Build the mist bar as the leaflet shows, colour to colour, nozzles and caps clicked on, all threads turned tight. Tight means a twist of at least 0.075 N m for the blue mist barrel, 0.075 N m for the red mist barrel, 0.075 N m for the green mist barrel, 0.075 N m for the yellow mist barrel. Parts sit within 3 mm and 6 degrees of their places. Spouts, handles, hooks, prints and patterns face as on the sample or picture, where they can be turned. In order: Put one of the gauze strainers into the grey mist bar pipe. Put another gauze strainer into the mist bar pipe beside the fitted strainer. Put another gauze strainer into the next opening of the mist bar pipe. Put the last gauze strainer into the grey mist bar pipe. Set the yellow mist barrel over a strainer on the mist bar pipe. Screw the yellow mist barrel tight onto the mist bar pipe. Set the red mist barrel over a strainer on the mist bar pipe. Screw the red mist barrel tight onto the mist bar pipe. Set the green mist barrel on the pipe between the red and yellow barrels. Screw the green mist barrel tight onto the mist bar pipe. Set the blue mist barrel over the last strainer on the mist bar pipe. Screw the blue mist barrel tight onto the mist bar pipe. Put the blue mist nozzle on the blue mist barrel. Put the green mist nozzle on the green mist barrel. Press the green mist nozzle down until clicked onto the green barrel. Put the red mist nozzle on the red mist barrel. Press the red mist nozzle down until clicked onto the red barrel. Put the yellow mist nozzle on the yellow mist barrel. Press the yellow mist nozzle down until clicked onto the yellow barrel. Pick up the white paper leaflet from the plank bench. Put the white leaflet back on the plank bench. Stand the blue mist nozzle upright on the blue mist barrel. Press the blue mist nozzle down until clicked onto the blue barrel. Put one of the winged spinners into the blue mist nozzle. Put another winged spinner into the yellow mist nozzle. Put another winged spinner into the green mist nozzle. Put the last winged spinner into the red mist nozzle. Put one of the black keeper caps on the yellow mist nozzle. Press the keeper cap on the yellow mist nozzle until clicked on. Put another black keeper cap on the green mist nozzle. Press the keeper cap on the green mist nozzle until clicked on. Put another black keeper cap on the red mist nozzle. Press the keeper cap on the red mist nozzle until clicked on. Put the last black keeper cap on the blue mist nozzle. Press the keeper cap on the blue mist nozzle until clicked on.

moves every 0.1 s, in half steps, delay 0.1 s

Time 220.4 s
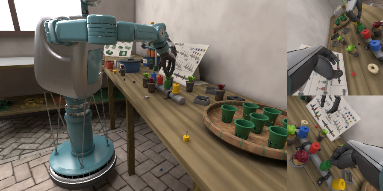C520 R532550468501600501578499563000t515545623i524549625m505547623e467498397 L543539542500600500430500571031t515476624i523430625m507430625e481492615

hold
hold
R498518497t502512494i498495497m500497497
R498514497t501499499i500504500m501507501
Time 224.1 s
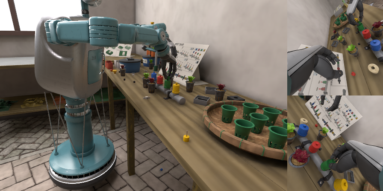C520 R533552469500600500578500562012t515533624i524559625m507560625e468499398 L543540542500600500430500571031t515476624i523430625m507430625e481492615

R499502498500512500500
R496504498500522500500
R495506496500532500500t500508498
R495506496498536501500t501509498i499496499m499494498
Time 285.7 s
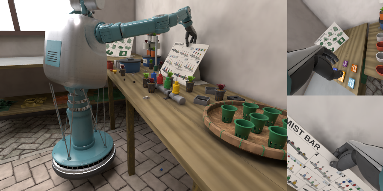C520 R582519569484598493591518537000t516539623i525551625m505552625e524487508 L380491697500600500469500405033t515477624i524429626m506429626e316482648

R497498499
R491494496
R484490494
R477486491499500503500
R471484488
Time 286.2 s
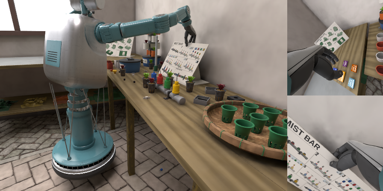C520 R579518568483598493591518536000t516539623i525551625m505552625e524486506 L380491697500600500469500405033t515477624i524429626m506429626e316482648

R465482486499500503500e496490472
R463480486
R462482484499500503500
R465482486499500503500
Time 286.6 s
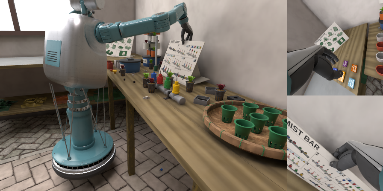C520 R572514566482598493591519536000t516539624i525551625m505552625e524485501 L380491697500600500469500405033t515477624i524429626m506429626e316482648

R468484487499500503500
R473484491499500503500
R480486491t502523490
R487486494
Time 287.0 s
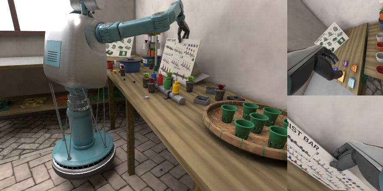C520 R566512563481598492591521536000t516539624i525551625m505551624e523485497 L380491697500600500469500405033t515477624i524429626m506429626e316482648

R494484499
R498486501498500501500
hold
hold
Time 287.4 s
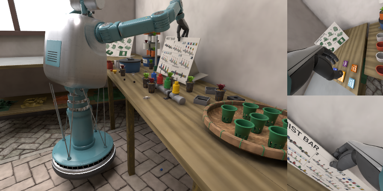C520 R565509563480598492591522536000t515539624i525551625m505551624e523484497 L380491697500600500469500405033t515477624i524429626m506429626e316482648

hold
hold
hold
hold
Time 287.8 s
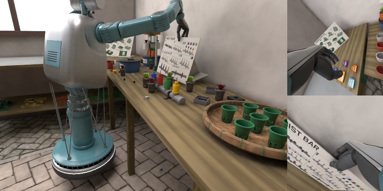C520 R565509563480598492591522536000t515539624i525551625m505551624e523484497 L380491697500600500469500405033t515477624i524429626m506429626e316482648

hold
R500488500 L504506488500504500500
R499476498 L512512474500508500500
R497460499 L518518460500514500500
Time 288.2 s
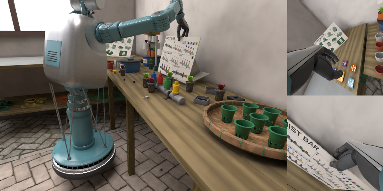C520 R565507562480598492591522536000t515539624i525551625m505551624e523483497 L381493694500600500466500406033t515477624i524429626m506429626e315482647

R497450499 L524522449500518500500
R497438499 L530530436500522500500
R496428498499500503500 L537534424500526500500
R491424496 L538536419497528499500
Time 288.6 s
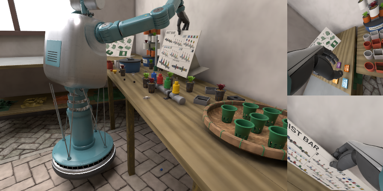C520 R564495562479597492591522536000t515539624i525551625m505551624e522478502 L388499681499600501451501413033t515477624i524429626m506429626e313485646

R485424495500500500500 L538538419497528499500
R477430491 L539536416499528498500
R468434487501500497500 L538536419499528498500
R465444486e486468492 L533532429500524500500e504494502
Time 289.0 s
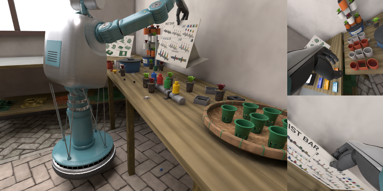C520 R559480560480598492591522536000t515539624i525551625m505551624e520471505 L396507663500600501434501425033t515477624i524429626m506429626e312487646

R471456488e484466489 L527526442498520501500
R477468491 L521518456497514499500
R484478494t501524490i495487495 L514514470497510499500
R492486498 L508508486
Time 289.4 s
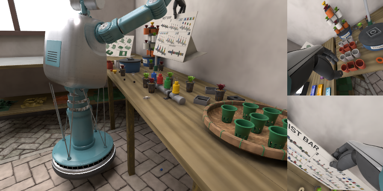C520 R554473558480598492591521536000t515539624i524551625m505551624e517466503 L401511653500600500426500433033t515477624i524429626m506429626e314485647

L502502496500502500500
L500500500
hold
hold
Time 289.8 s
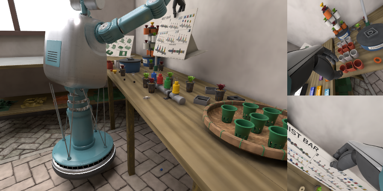C520 R554472558480598492591521536000t514539624i521551625m505551624e517466503 L401512652500600500426500433033t515477624i524429626m506429626e314485647

B496500498
B489500494
B481499489
B473499485
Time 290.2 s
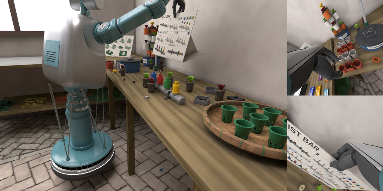C520 R553472554480598492591521535000t514539624i521550625m505551624e516466500 L401512650500600500425499434033t515477624i524429626m506429626e314485646

B465500482
B459500479
B453500475
B448500472
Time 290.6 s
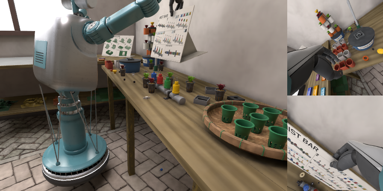C520 R544472531480598494593521529000t514539624i521550625m505551624e505466482 L398512636500600500421500439033t515477624i524429626m506429626e311485638

B443500469
B439500467
Rt502524489i499488494m500490495 B436500466
B434500465
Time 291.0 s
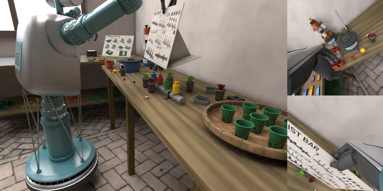C520 R524472490479598496596521519000t514539624i521550625m505551624e478466443 L391511611499600500415500448033t515477624i524429626m506429626e305485622

R497498499499500498500 B432501463
B431501463
R498496501 B431501463
B433500464
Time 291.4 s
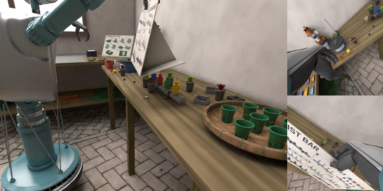C520 R499472450479598498598521507000t514539624i522550625m505552625e447466409 L381511586499600500409500458033t515477624i524429626m506429626e296485607

B435500465
L500500500 B438500467
B441501469
B446501471
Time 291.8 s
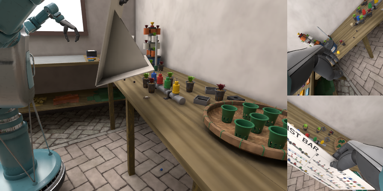C520 R472472417479598500598521497000t514539624i522551625m505552625e417466381 L369511564500600500405500468033t515477624i524429626m506429626e287485594

B452500473
B457499477
B463499481
B471500484
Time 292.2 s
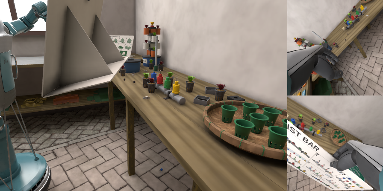C520 R451472396479598502597521490000t514539624i522550625m505552625e393466364 L359511550500600500403500475033t515477624i524429626m506429626e280485586

B478500488
B486500492
B493500496
hold
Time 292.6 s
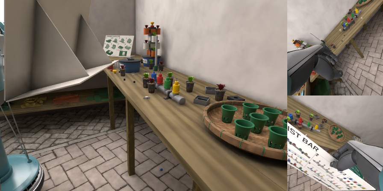C520 R443472389480598502597521487000t514539624i522551625m505552625e385466359 L356511545500600500403500478033t515477624i524429626m506429626e277485583

hold
hold
hold
hold
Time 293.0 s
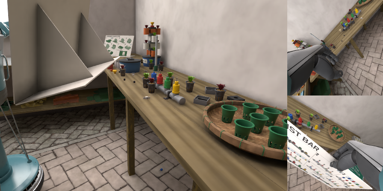C520 R444472389479598502597521487000t514539624i522550625m505552625e385466358 L356511545500600500403500478033t515477624i524429626m506429626e277485583

R501504502 L500506500
R504518502e506518501 L501520502e504520502
R504534502e511538502 L504536502e509538506
R506548501499500503500e514552500 L504548502499500503500e512550507
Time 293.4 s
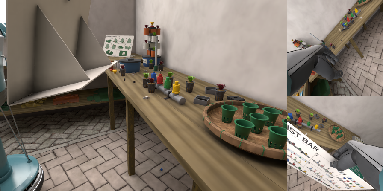C520 R444477389479598502597521487000t514539624i522550625m505552625e386470358 L356516545500600500403500478033t515477624i524429626m506429626e278490584

R503554501e513556494 L503554501e510554508
R500552500e511554491 L500554500e507554507
R498544501e507544493 L500546500e504548507
R500536500e505538497 L500540500e506544506
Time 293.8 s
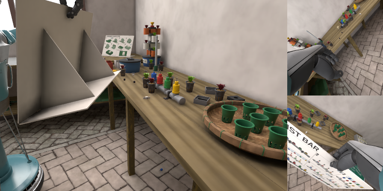C520 R445487389478598502597522487000t514539624i522550625m505552625e388480357 L357526546499600500403499478033t515477624i524429626m506429626e279498585

R500538500e504540495 L497542499e507548507
R498538501e503540493 L498542501e506548506
R497536499e503538493 L497538499e506544506
R496532498e501536494 L497534499e506542506
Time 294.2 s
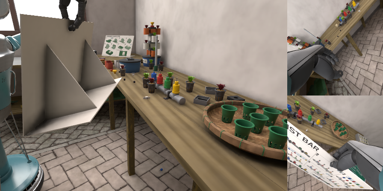C520 R445497389479598502597521487000t514539624i522550625m505552625e389491355 L356536545499600500403499478033t515477624i524429626m506429626e281511587

R496524498500500500500e502532499 L497528499499500498500e509540506
R494510499e503522501 L497514499e508530505
R494498499e498508501 L497502499502500499500
hold
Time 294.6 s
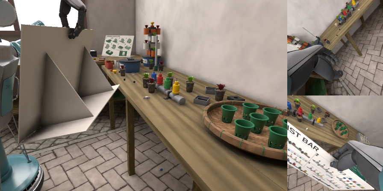C520 R444500389479598502597521487000t514539624i522551625m505552625e389495355 L356540545500600500403500478033t515477624i524429626m506429626e283517588

R500500500500500500500
Rt503524489i498489495
hold
R500508500 L507504503
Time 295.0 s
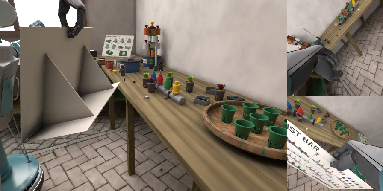C520 R443500389479598502597521487000t514539624i523550625m505552625e389495355 L356540545500600500403500478033t515477624i524429626m506429626e283517588

R499528498 L520512509499502498500
R496550498501502502500 L535522514499504498500
R494568499e499550472 L544530517501504497500
R493580497501504502500 L547540518500506496500e509508504
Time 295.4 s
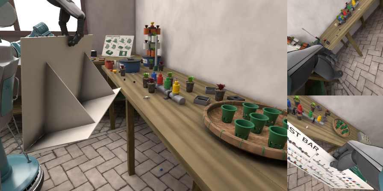C520 R443510389479598503597521487000t514539624i523551625m505552625e389502350 L362544548501600500402501480033t515477624i524429626m506429626e285519588

R492586495502506503500 L544550517e506508501
R487588494502508503500 L540562515501504497500
R487594494501510502500 L542576511501504497500
R487600494501514502500 L541588509501504497500
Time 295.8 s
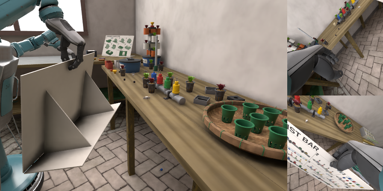C520 R440530388478597505595523481000t514539624i523551625m505552625e385514343 L372557551502600500401502483033t515477624i524429626m506429626e288521589

R487604494501518502500 L538594507501504494500
R487604494501518502500 L529594505501506494500
R491604496501520502500 L522594500501506497500
R495602496500522500500 L514592496501504497500
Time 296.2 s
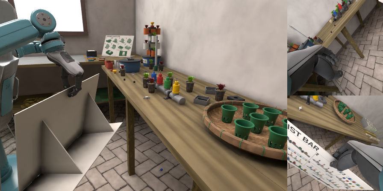C520 R438550387477597508592524470000t514539624i523551625m505552625e381521339 L378575552504600500401504487033t515477624i524429626m506429626e290526589

R499600498500524500500 L506590494500504496500e512522500
R497600499500530500500 L501590490500506496500
R498600501500534500500 L501590490500508496500
R500588500500532500500 L500594488501508497500
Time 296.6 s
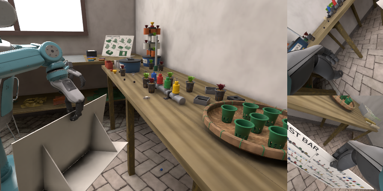C520 R437573387479597512584524452000t514539624i523551625m505552625e378527337 L380595550507600500401506491033t515477624i524429626m506429626e293531590

R500566500500526500500 L497594488501506497500
R498552501500522500500 L496594486500506496500
R498546501500520500500 L496594486501506494500
R500554500500524500500e516496511 L496592486501508494500e522542490
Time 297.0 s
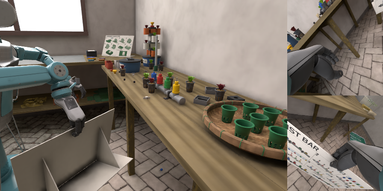C520 R437589387482597516572524435000t514539624i523551625m505552625e381528339 L379618547509600500400509497033t515477624i524429626m506429626e298543588

R500570500500532500500e525496517 L498588485500508496500
R501578502500536500500e534498523 L496584486500506496500
R499580503500538500500 L496582486501506497500
R503574505502538499500 L496574486501506497500
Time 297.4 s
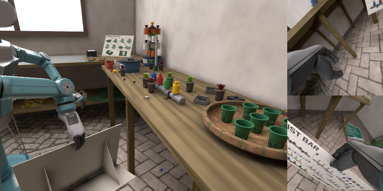C520 R438606388487597520553524419000t514539624i523551625m505552625e388528344 L379637544512599500401512502033t515477624i524429626m506429626e302552585

R506572506500536500500 L496566486500506496500
R509570506500536500500e538522537 L493562485500506496500
R511568510500538500500 L493558485
R511566510500538500500 L490556485501504497500
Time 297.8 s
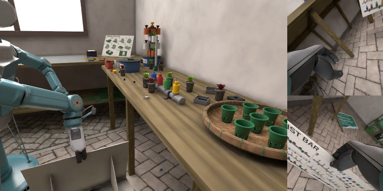C520 R439620389492597523532524409000t514539624i523551625m505552625e395530350 L378649541514599499401514506033t515477624i524429626m506429626e303560582

R514562510500538500500 L488556484501506497500
R515556512502538499500 L487552483499506498500
R515552512502536499500 L487550483499504498500e500534481
R512548511500536500500 L488546484501504497500e500532481
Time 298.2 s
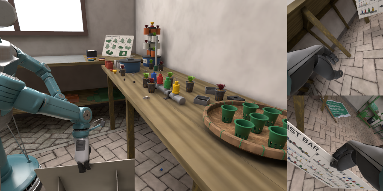C520 R443633391499597525505525403000t514539624i523551625m505552625e402537360 L375661537515599498402516509033t515477624i524429626m506429626e302568578

R512544511500536500500 L489540486e497528481
R511536510499536498500 L491528489499502498500
R508534509500538500500 L493518493499502498500
R506528510500534500500 L497512495
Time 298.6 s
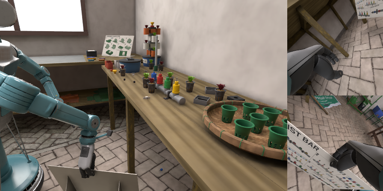C520 R446644394506597524475524406000t514539624i523551625m505552625e407545370 L373669534517599497402517512033t515477624i524429626m506429626e302575573

R507520507500526500500
R506514506500522500500 L500500500
R503512505500520500500
R504514507499522498500
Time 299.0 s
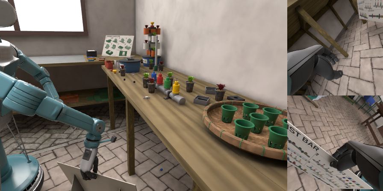C520 R447648395510597522458524412000t514539624i523551625m505552625e408549375 L373669534517599497402517512033t515477624i524429626m506429626e301576573

R505518508502530499500
R506518510502534499500
R505516508500532500500
R504510507500528500500
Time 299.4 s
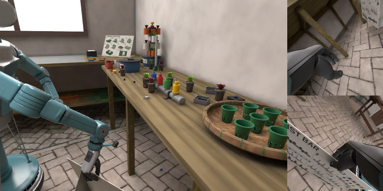C520 R448652397515597519439524424000t514539624i523551625m505552625e409554381 L373669534517599497402517512033t515477624i524429626m506429626e301576573

R503508505500524500500
R503504505500522500500
R502504503500516500500
R501500502499510498500
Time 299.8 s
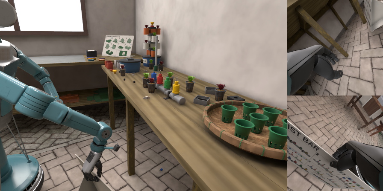C520 R449654398518597516428524435000t514539624i523551625m505552625e409557384 L373669534517599497402517512033t515477624i524429626m506429626e301576573

hold
hold
R500498500
hold
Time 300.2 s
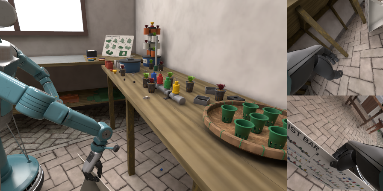C520 R449654398519597515427524436000t514539624i523551625m505552625e409557384 L373669534517599497402517512033t515477624i524429626m506429626e301576573

hold
hold
L503500501
hold
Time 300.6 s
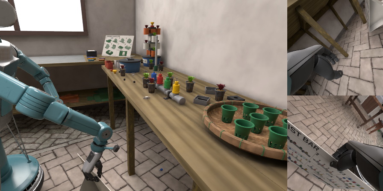C520 R449654398519597516427524436000t514539624i523551625m505552625e409557384 L373669534517599497402517512033t515477624i524429626m506429626e301576573

hold
hold
R500504500 L499506498e482516495
R499520498501500502500e502524492 L496522498e456548483
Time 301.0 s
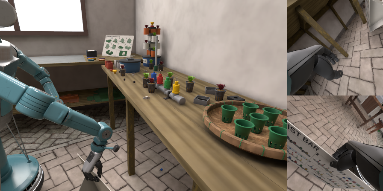C520 R449655398519597516427524436000t514539624i523551625m505552625e409557384 L373670534517598497402517512033t515477624i524429626m506429626e300577572

R499538498e502546485 L494540499e441572474
R499546498e503556482 L498546501500500500500e444580467
R500542500e503554479 L501542502e454574468
R501528502e503546472 L502530503e462564474
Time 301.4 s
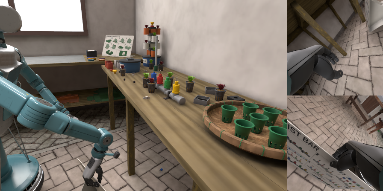C520 R449664398518597516427524436000t514539624i523551625m505552625e409568381 L372679534516599497402517512033t515477624i524429626m506429626e289593566

R503512501501500497500e499532477 L504514502e468544475
R504498500e497512488 Le481520481
hold
hold
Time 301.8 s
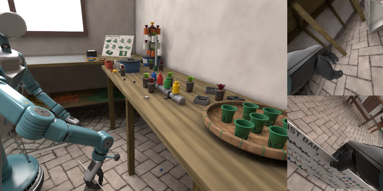C520 R449665398519597516427525436000t514539624i523551625m505552625e409572378 L373681534517599497402517512033t515477624i524429626m506429626e285598562

L501502502
hold
R495500503500506500500
R493502507500514500500
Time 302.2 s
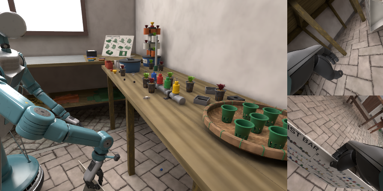C520 R449666398519597516426524438000t514539624i523551625m505552625e409573378 L373681534517599497402517512033t515477624i524429626m506429626e285598562

R489504512500522500500
R488506515501528502500
R489508516501532502500
R490508518500532500500
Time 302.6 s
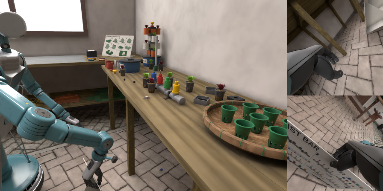C520 R447667401521597512415524453000t514539624i523551625m505552625e409574379 L373681534517599497402517512033t515477624i524429626m506429626e285598562

R491508520498532501500
R494506520498532501500
R495508522500532500500
R495508522500534500500
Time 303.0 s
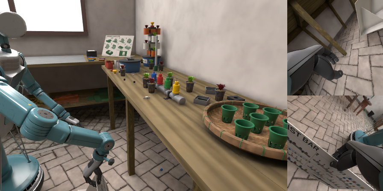C520 R445669406523597506406523475000t514539624i523551625m505552625e409577383 L373681534517599497402517512033t515477624i524429626m506429626e285598562

R494508520500536500500
R496508524500536500500
R496508524501536502500
R494508525501536502500
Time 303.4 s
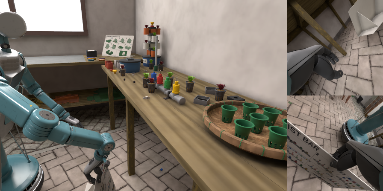C520 R445671410523597500403523498000t514539624i523551625m505552625e408579385 L373681534517599497402517512033t515477624i524429626m506429626e285598562

R496508524500536500500
R496510524500538500500m500489493
R497508525500538500500
R497508525500538500500
